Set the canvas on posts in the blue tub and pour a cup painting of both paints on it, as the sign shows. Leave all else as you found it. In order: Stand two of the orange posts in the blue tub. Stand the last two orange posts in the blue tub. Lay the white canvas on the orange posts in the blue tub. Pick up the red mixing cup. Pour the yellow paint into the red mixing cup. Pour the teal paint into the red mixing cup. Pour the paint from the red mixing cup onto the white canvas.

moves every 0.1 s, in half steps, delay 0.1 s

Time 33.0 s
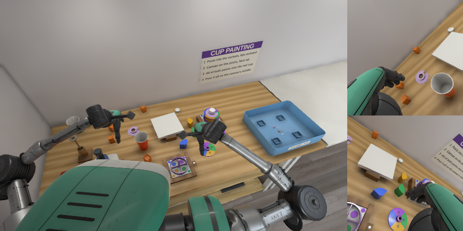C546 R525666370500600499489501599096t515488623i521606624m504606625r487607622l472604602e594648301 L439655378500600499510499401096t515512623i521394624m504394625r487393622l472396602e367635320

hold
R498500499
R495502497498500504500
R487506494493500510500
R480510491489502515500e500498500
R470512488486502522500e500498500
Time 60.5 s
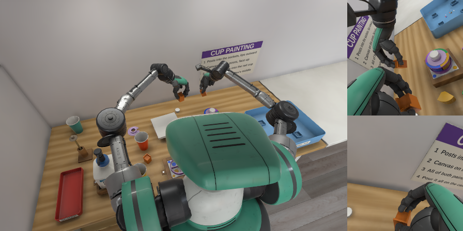C546 R541669463474596493505508600021t515529624i524562625m506567626r490543556l478542551e615644388 L510659440501600500415501447024t515473624i524435625m506435625r490457556l478458551e448619356

Rt500510498m500491497 B491471487
R507498499 B490465484
Rt500509498i500499500m500492497 B488460481
Rt499508498i500500501 B487456479
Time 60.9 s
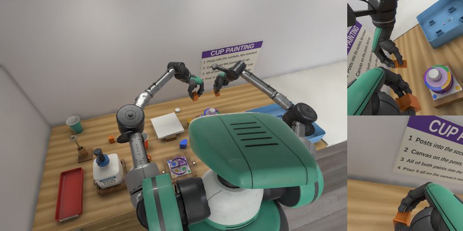C546 R565668462474596495510508599021t515529624i524562625m507567626r489543556l478542551e635644384 L533659441500600500413500451024t515473624i524435625m506435625r490457556l478458551e467619360

Rt499506498i500501500m499493497 B485452477
Rt499505499m499494498r500499501l500499501 B485449475
Rt499504499i500503500m500495498r500499502l501499502 B484448475
Rt499506499i500502501m500494498r500499503l501499502 B484448475
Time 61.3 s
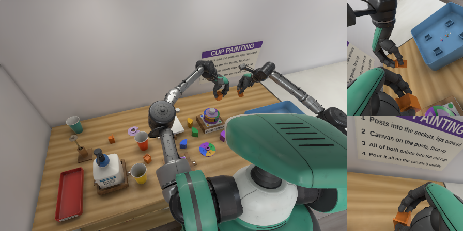C546 R596668460473596496516508598022t515528624i524562625m506566626r490543557l478542552e657644378 L563659440500600500410500457024t515473624i524435625m506435625r490457556l478458551e487619364

Rt500510497i499497499m500493497r500500501l501500501 B484449476
Rt500512497i499495499m500492497r500500499l500500499 B485451477
Rt500510497r500501498 B486454478
Rt500511497m500491497r500501498 B487458479
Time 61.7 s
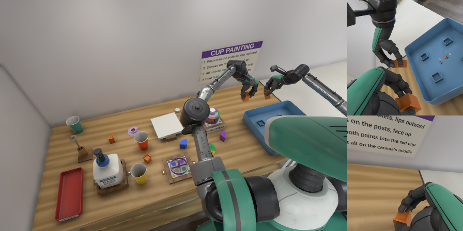C546 R635668453473596498524508597021t515529624i523562625m506566625r490542558l478541552e693644366 L601659437500600500407500464024t515473624i524435625m506435625r490457556l478458551e523619367

Rl500501499 B489463482
Ri500498499r500500499 B491468485
Rt500510497 B493474488
Rt500510498m500492497 B495482491
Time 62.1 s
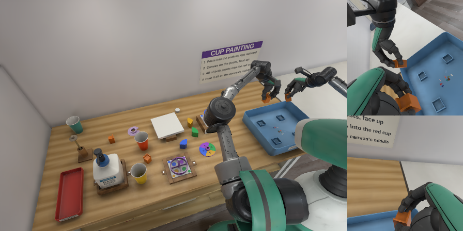C546 R656668449473596500528508596021t515529624i524562625m506566625r490543556l478542551e708644360 L621659434500600500405500468024t515473624i524435625m506435625r490457556l478458551e538619367

B497490495
Rt500512497m499491497 Lt502488497
Rt500511497
Rt500510497i500499500m500492497
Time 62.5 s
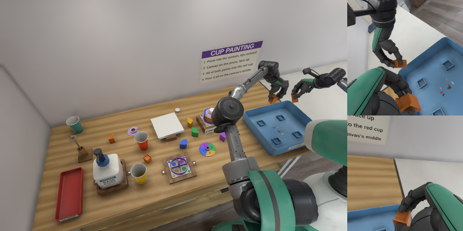C546 R662668447473596500529508595021t515529624i524562624m506566625r490543556l478542551e715644357 L627659433500600500405500469024t515473624i524435625m506435625r490457556l478458551e545619367

Rt500509498
hold
Rt499508498
Rm499493497
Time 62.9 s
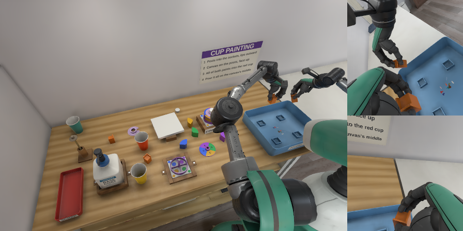C546 R662668447473596500529508595021t515528624i524562625m507566625r490543556l478542551e715644357 L626659433500600500405500469024t515473624i524435625m506435625r490457556l478458551e545619367

Rt499507498i499500500
hold
Rt499508498
Rt500511497i500499500m500492497 L501504498
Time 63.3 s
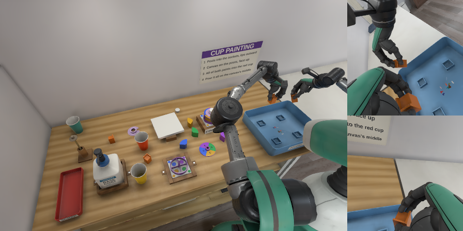C546 R662668447473596500529508595021t515528624i523562625m506566625r490543556l478542551e715644357 L626659433500600500405500469024t515473624i524435625m506435625r490457556l478458551e545619367

Rt500513497i500498500m500491497 L499522497
L498546499
Rt499512497 L496566498
Rt499509497m500492497 L496580498e489530506
